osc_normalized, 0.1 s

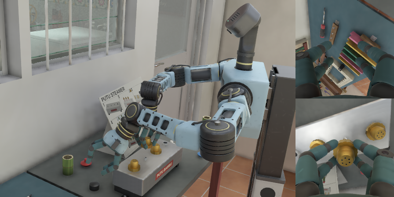R 382 128 180, 0 0 -100, 55 84 0, 26, tips 19 -19 130, 19 23 130, -19 22 130, -19 -20 130. L 489 392 206, 54 20 -82, -82 -8 -56, 46, tips 19 31 131, 19 -32 131, -19 -31 131, -19 31 131. Base. Camera 119 1395 826, 20 -92 -33, -97 -23 7

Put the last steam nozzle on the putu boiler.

[0.001, -0.001, -0.079, 0.000, 0.000, 0.066, 0.81, 0.000, 0.000, 0.000, 0.000, 0.000, 0.000, 0.000, 0.000, 0.000, 0.000, 0.000, 0.000, 0.000, 0.000, 0.000, 0.000, 0.000, 0.000, 0.18, 0.000, 0.000, 0.000, 0.000, 0.000, 0.000, 0.000, 0.000, 0.000, 0.000, 0.000, 0.000, 0.000, 0.000, 0.000]
